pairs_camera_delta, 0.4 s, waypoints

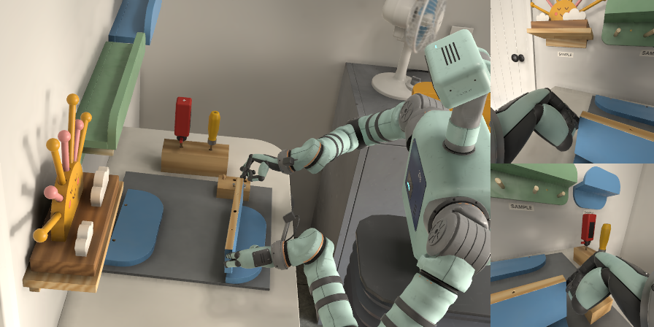R -9 46 1803, -68 73 6, -61 -61 51, 0, tips 18 37 67, 15 40 104, 5 37 62. L -36 214 1565, -61 12 78, 76 -19 62, 0, tips 18 -37 67, 15 -39 104, 5 -37 62. Base. Camera 1174, 11 -81 -57

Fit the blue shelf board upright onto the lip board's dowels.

R: position x=+2 y=+3 z=-4 rotation rx=-0.2 ry=-0.3 rz=-0.2 thumb thumb_x=+0 thumb_y=+1 thumb_z=+0 index index_x=+1 index_y=-9 index_z=-3 middle middle_x=+0 middle_y=+0 middle_z=+0 | L: position x=+3 y=-1 z=+5 rotation rx=+0.3 ry=+0.4 rz=+0.1 thumb thumb_x=+0 thumb_y=+0 thumb_z=+1 index index_x=+3 index_y=+12 index_z=-6 middle middle_x=+0 middle_y=+0 middle_z=+0 | base forward=+0 left=+0 turn_left=+0.0
